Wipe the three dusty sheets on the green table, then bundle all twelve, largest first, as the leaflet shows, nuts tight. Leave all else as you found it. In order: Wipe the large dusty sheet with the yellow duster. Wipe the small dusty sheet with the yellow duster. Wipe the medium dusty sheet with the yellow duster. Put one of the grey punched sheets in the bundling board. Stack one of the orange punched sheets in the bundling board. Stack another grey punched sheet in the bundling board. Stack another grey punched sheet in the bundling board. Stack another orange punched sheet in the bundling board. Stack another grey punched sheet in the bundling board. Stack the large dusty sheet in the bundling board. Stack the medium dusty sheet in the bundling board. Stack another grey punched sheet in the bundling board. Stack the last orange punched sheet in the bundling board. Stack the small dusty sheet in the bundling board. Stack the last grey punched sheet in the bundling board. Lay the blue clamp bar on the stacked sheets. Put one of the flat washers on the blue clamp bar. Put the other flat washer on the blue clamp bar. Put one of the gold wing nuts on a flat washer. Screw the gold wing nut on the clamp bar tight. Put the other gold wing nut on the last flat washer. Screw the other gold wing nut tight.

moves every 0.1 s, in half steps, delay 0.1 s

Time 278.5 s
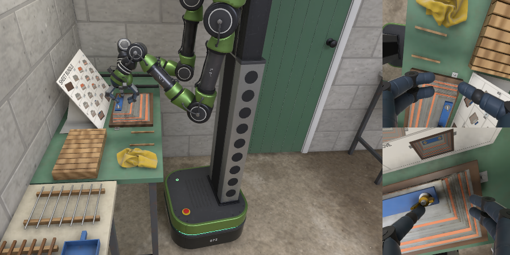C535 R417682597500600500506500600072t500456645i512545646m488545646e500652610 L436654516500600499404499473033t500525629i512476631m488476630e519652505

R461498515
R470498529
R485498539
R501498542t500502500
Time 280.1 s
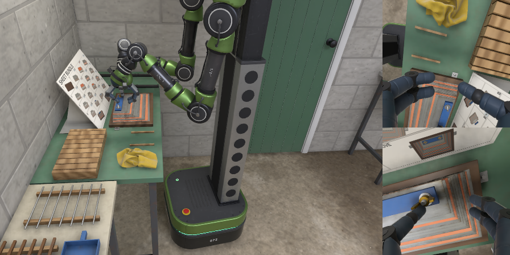C535 R417682597500600500506500600071t500457645i512545646m488545646e500652610 L436654516500600499404499473033t500525629i512476631m488476630e519652505

R461498515
R470498529t500497500
R485498539t500499501
R499498542t500501501
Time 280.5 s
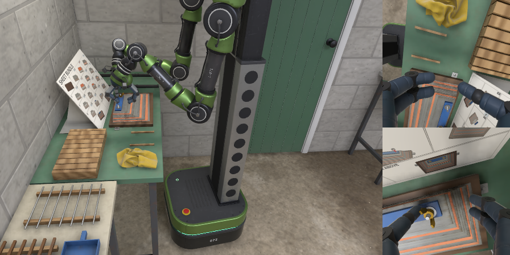C535 R410682598500600500506500600077t500451645i512545646m488545646e494652610 L435655515500600500404499473033t500525629i512476631m488476630e519652505

R517500539t500503501
R531500532t500505500
R542500517t500507500
R548500502t500507500
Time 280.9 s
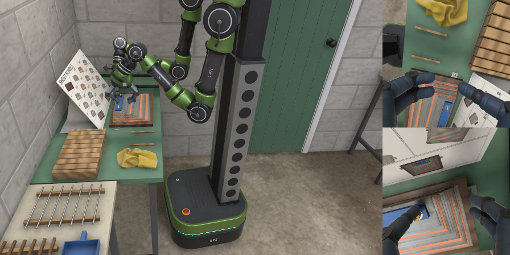C535 R411682605500600499506501600080t500448646i512545646m488545646e494652611 L435655516500600500404499473033t500525629i512476631m488476630e519652505

R547500484t500505500
R538500471
R521500458
R506500453t500498500
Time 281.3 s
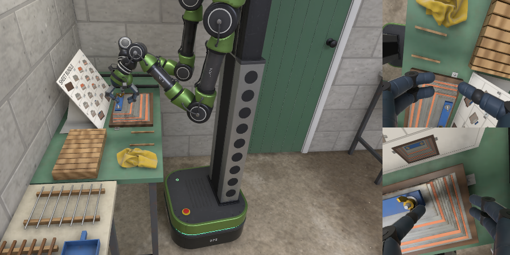C535 R418682604500600499507501600070t500458646i512545646m488545646e501652610 L436654516500600499404499473033t500525629i512476631m488476630e519652505

R490500457t500495500
R481500463t500492500
R476500474t500487500
R472500480t500483500
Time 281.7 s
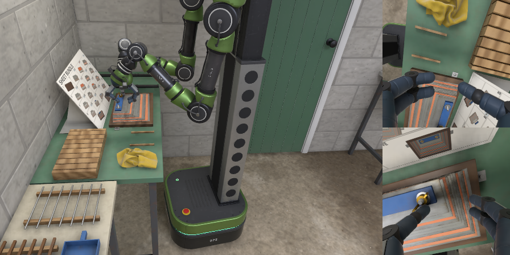C535 R418682599500600500506500600063t500465645i512545646m488545646e501652610 L436654516500600499404499473033t500525629i512476631m488476630e519651505

R481500488t500479500
R493500493t500476500
R504500500t500474499
R512500503t500473499
